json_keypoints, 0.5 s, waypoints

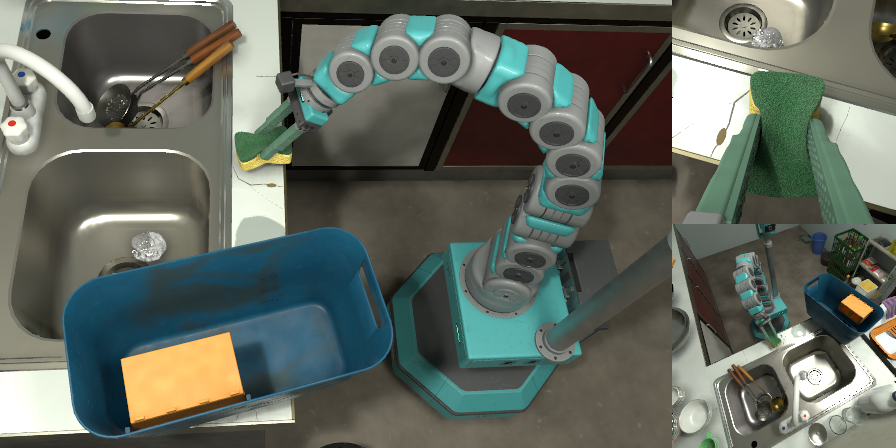R 583 -119 850, 60 12 -79, 19 -98 0, 36. Camera 597 538 1816, -12 -45 -88, -99 7 10
{"arm": {"points": [511.2, -132.7, 944.7, 578.0, -91.1, 849.8, 588.8, -146.5, 849.9]}}

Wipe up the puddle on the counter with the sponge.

{"arm": {"points": [513.5, -50.7, 939.3, 590.3, -31.7, 845.0, 584.5, -86.1, 845.2]}}
